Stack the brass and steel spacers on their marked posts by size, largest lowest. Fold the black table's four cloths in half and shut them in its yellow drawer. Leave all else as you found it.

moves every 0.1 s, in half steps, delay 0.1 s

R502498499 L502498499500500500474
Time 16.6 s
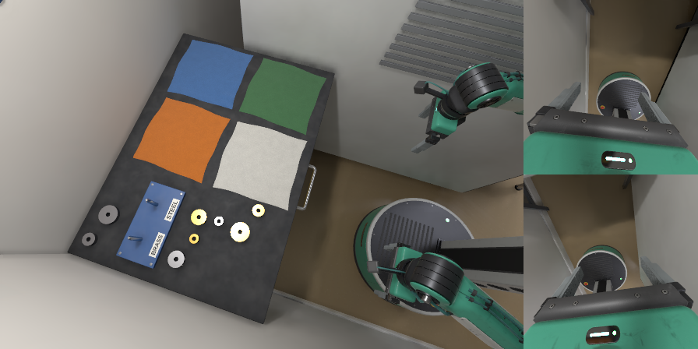C572 R615666337500600500535500594110e699646351 L582682240499600500535500594110e657652190

R499498498501500504500 L502492495501500504500
R497498497503500509500 L502482493503500508500
R495498493506500517500 L504470486505500515500
R490500491509500524500 L503456480507500521500
R488500490510500528500 L504448475511500524500
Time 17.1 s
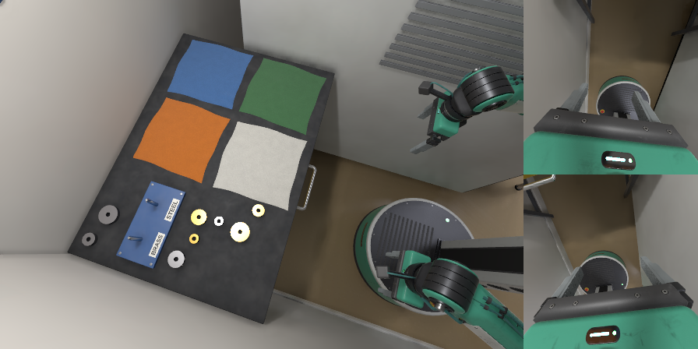C572 R613666336491600504535500594110e702647351 L582677238491600503535501594084e659652187

R488498489511500530500 L504446475511500526500
R488498491511500530500 L503446473509500526500
R488498491511498530500 L502446476509500526500
R488496491509498524500 L501456480507500521500
R494496494506500517500 L502470487505500513500
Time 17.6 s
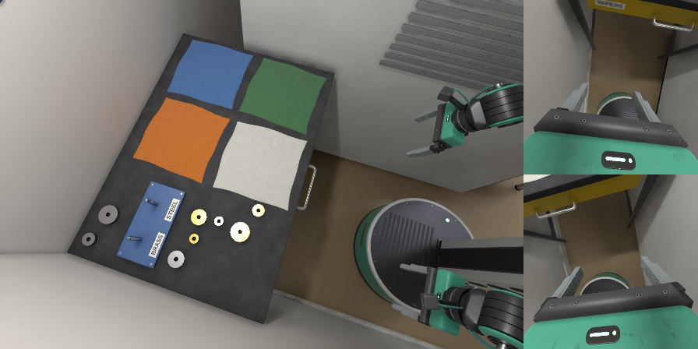C572 R609666334465593513535500594110e712647351 L582662231468594512535500594084e668651178

R497498497501500510500 L502484493503500508500
hold
L502498499
R502498499
hold
hold
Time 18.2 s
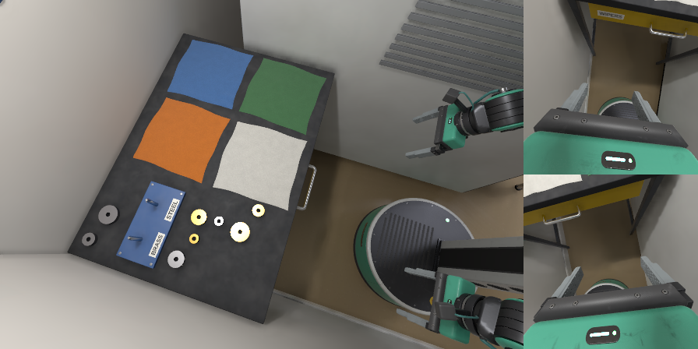C572 R608666333459590515535500594110e715647351 L582660230464592513535500594084e671651175

hold
R504498499 L504498499
hold
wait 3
Re501510468
R500496500e505520437
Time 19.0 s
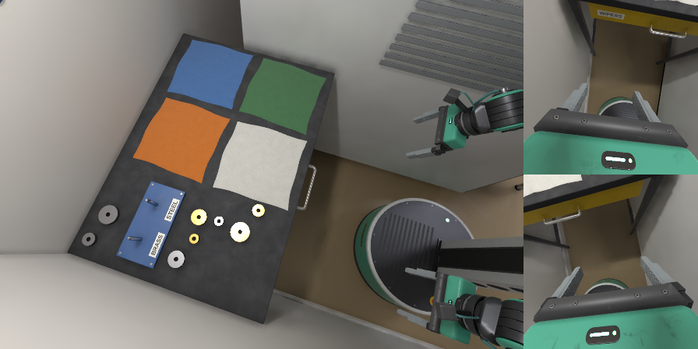C572 R609666333459590515535500594110e715647351 L583660230464592513535500594084e671650175

Re507522423
Re505518424
Re503512437
hold
hold
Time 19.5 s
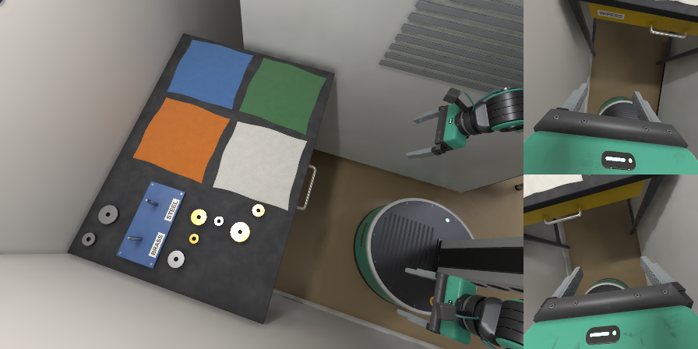C572 R609665333459590514534501594110e717652333 L583659230464592513535500594084e671650175

hold
hold
Le513506523
Le519508536
hold
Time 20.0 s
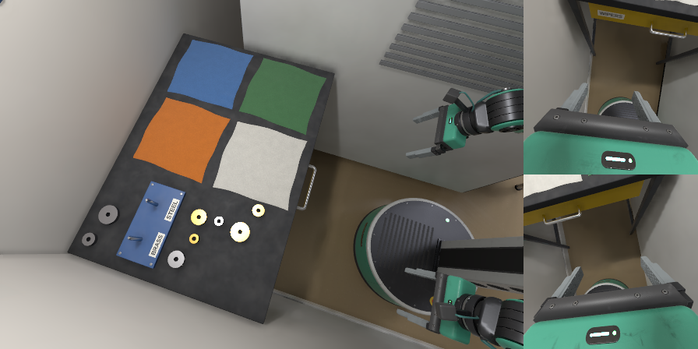C572 R609666333459590515535500594110e717652332 L583660230464592513535500594084e672651177

hold
hold
hold
B503500500
B510500500
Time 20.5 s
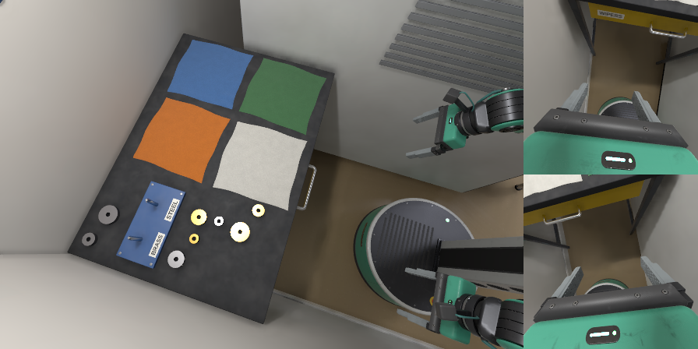C572 R609665333459590515535500594110e717652332 L583660230464592513535500594084e674651179

B518500500
B525500500
B532500500
B540500500
B546500500
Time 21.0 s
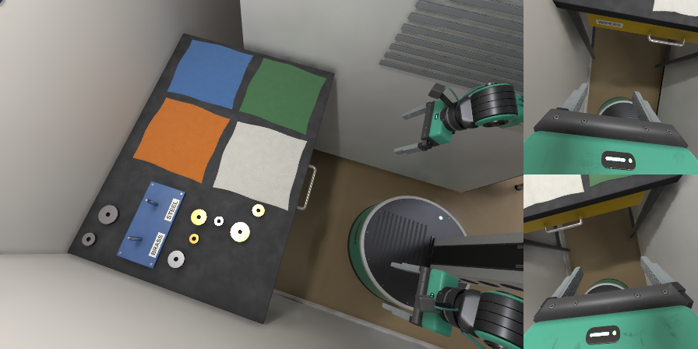C572 R599665337459590515535500594110e706652336 L573659233464592513535500594084e663651183

B550500500
B555500500
B560500500
B563500500
B565500500
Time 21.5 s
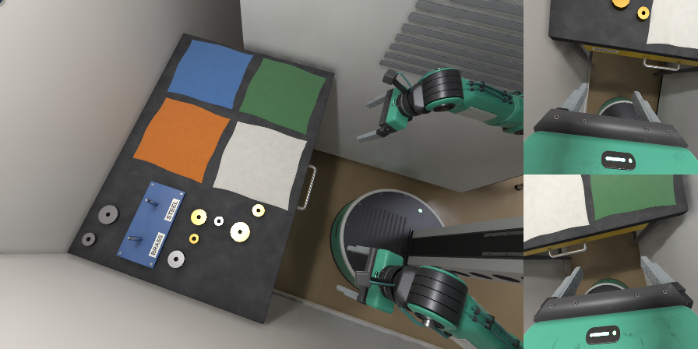C572 R572665347459590515535500594110e679652346 L546659243464592513535500594084e636651193

B566500500
B568500500
B567500500
B566500500
B563500500
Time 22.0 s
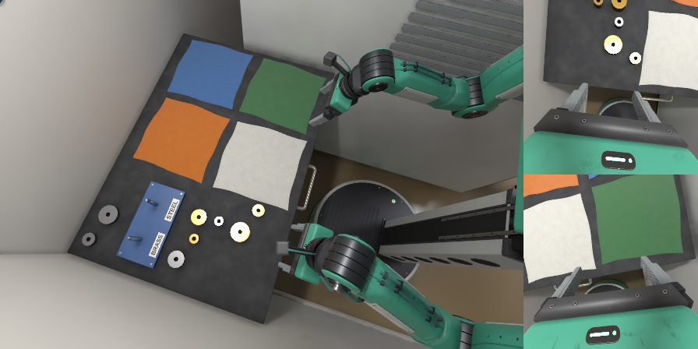C572 R537665360459590515535500594110e645652358 L511660256464592513535500594084e602651206

B560500500
B556500500
B552500500
B547500500
B541500500
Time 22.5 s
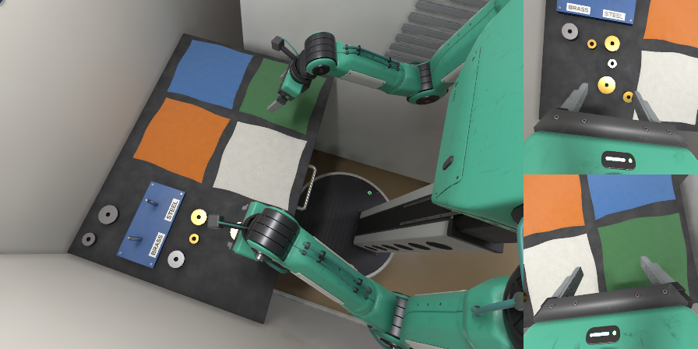C572 R507666371459590515535500594110e616652369 L481660267464592513535500594084e572651217

B533500500
B526500500
B519500500
B512500500
hold
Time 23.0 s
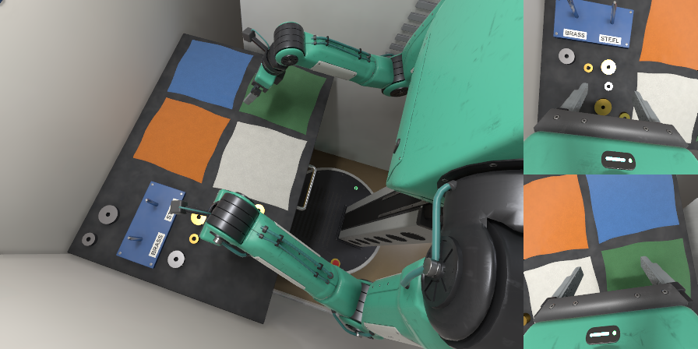C572 R491666377459590515535500594110e600652375 L465660273464592513535500594084e557651223

hold
hold
hold
hold
hold
